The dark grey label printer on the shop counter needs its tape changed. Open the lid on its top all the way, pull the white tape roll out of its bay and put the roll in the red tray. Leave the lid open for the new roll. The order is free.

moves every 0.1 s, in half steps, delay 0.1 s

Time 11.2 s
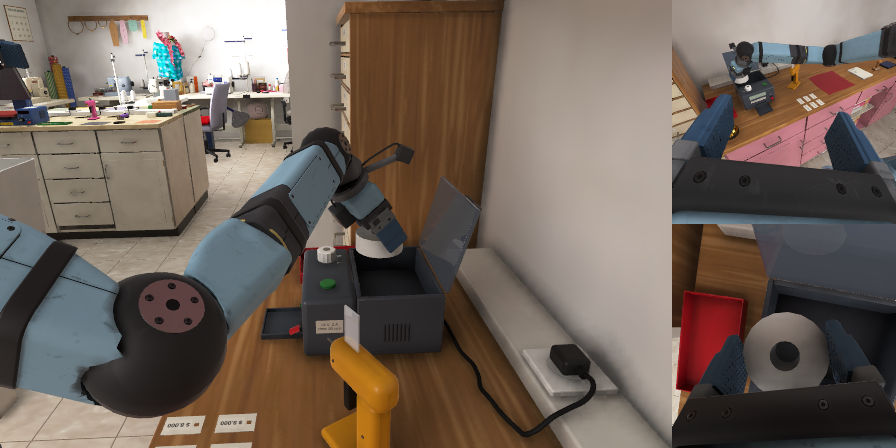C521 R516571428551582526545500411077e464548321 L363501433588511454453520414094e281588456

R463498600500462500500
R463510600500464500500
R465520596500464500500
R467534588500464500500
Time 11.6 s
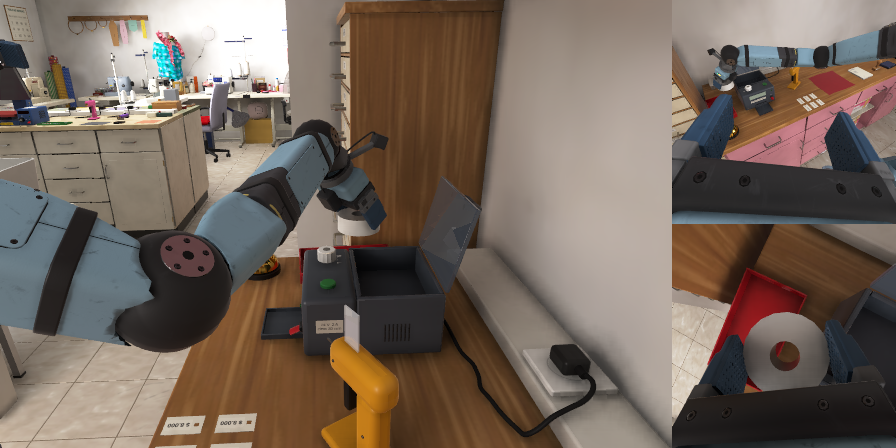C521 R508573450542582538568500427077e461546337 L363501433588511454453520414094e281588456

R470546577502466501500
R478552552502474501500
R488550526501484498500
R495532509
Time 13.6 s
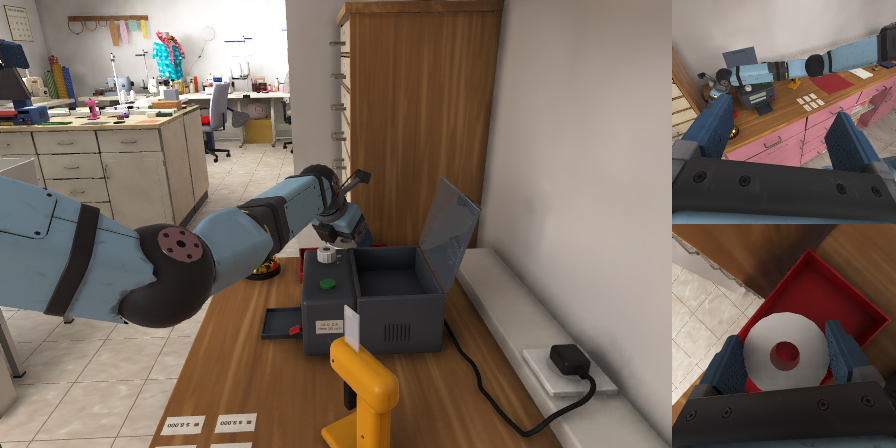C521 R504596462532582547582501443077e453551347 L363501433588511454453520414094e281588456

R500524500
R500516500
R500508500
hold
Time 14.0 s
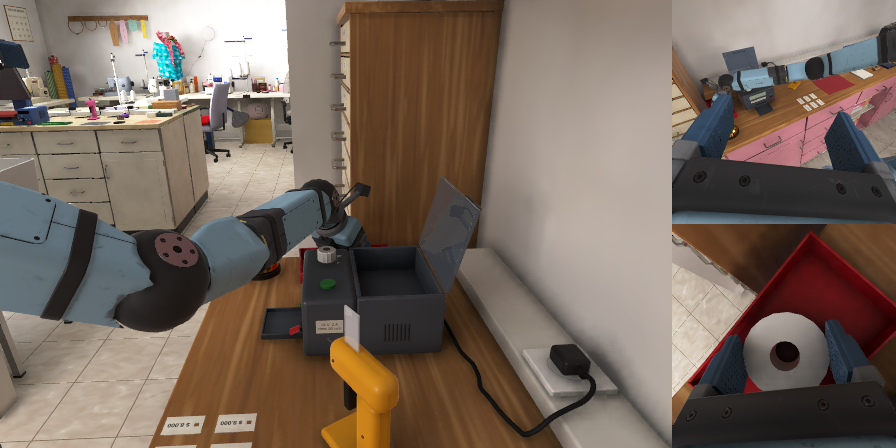C521 R504600462532582547582501443077e452552348 L363501433588511454453520414094e281588456

hold
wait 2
R498500499
hold
hold
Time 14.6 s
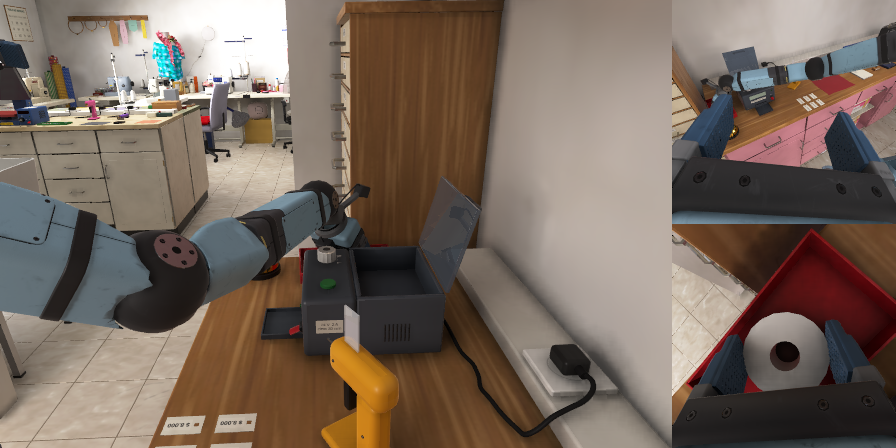C521 R504600462532582547582501443077e452552348 L363501433588511454453520414094e281588456

hold
R499502502500500500510
hold
hold
hold
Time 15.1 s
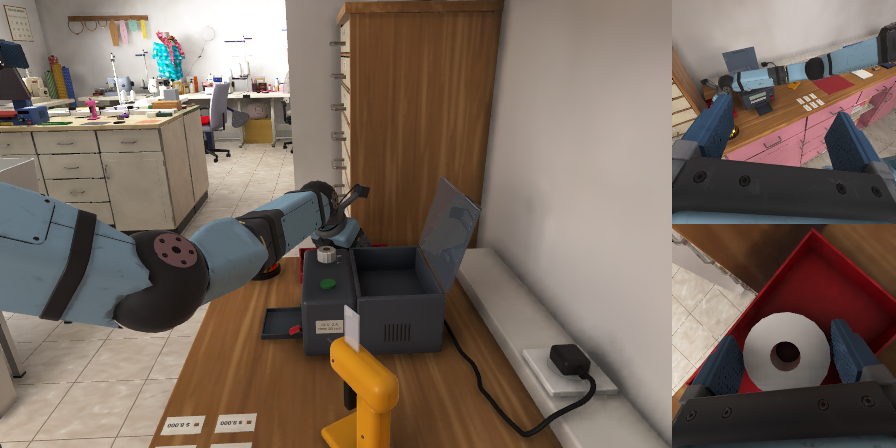C521 R504601462532582547582501443087e452552348 L363501433588511454453520414094e281588456

R500488500
R499468498
R495448496
R489434495e513492483
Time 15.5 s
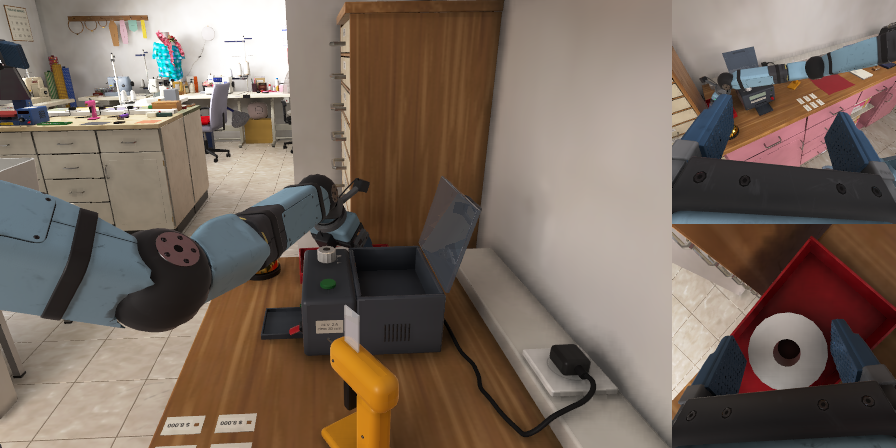C521 R503594462532582547582501443087e454551346 L363501433588511454453520414094e281588456

R478426489500500500506
R467424484
R460430481500500500507
R452438479
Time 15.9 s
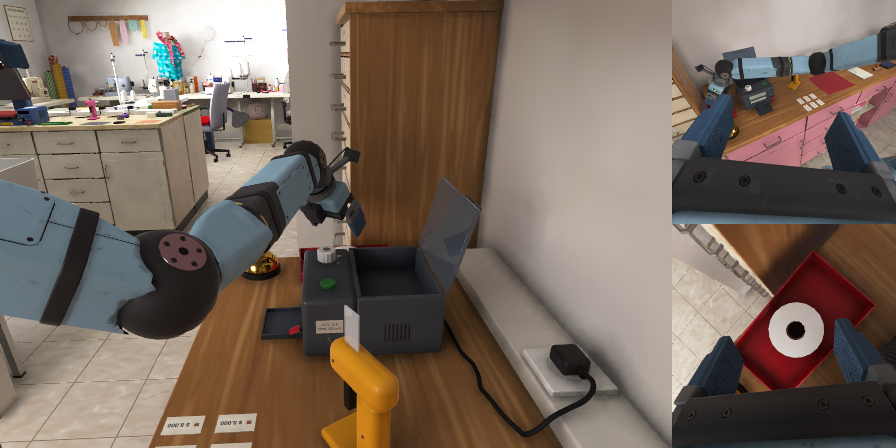C521 R496578459533582547582501443094e458549340 L363501433588511454453520414094e281588456

R454452480
R463466483
R476480489
R491492495
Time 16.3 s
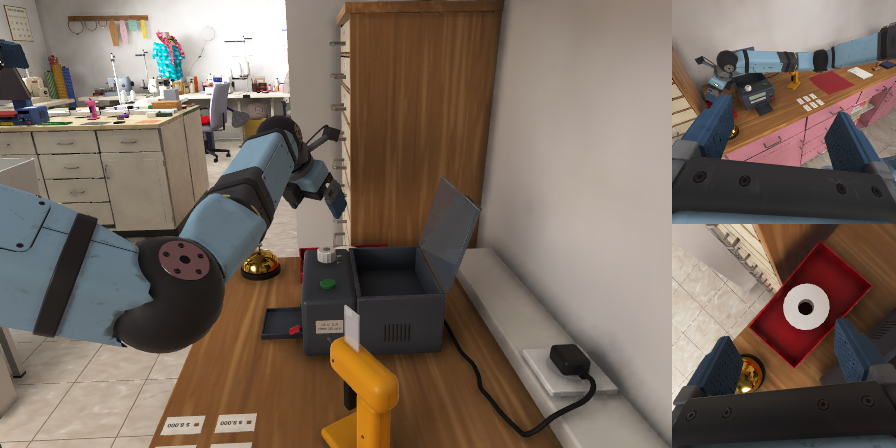C521 R488569455533582547582500443094e459549335 L363501433588511454453520414094e281588456

hold
hold
hold
hold
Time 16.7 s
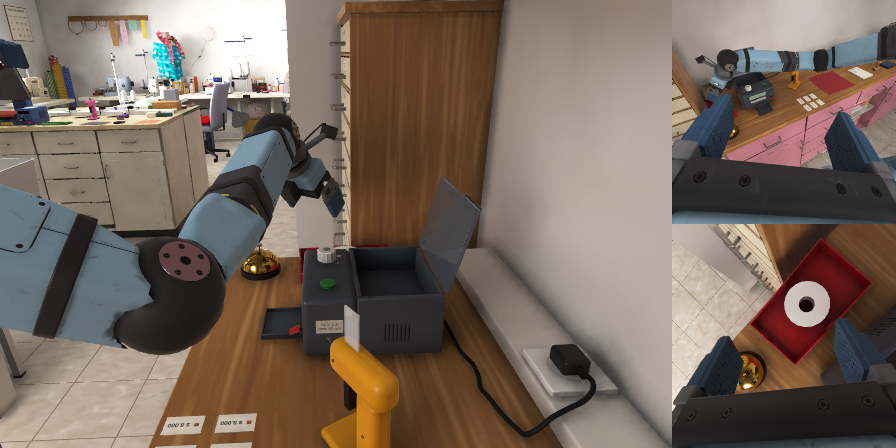C521 R488569455532582547582501443094e460549335 L363501433588511454453520414094e281588456

hold
hold
hold
hold
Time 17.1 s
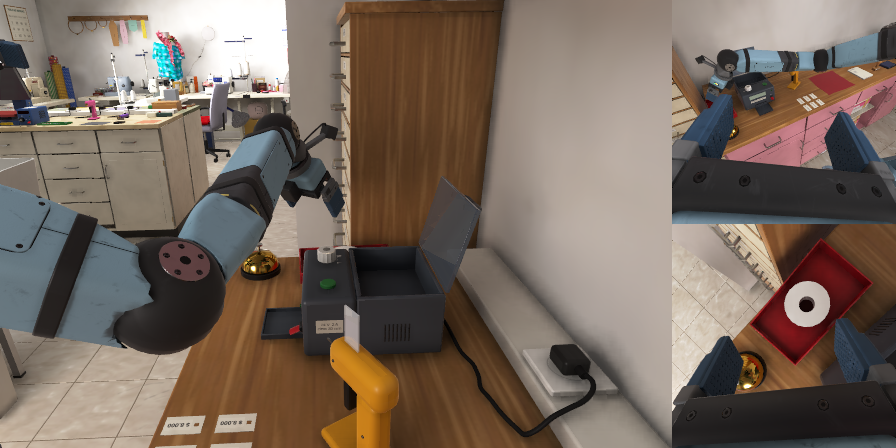C521 R488569455532582547582501443094e460549335 L363501433588511454453520414094e281588456

done
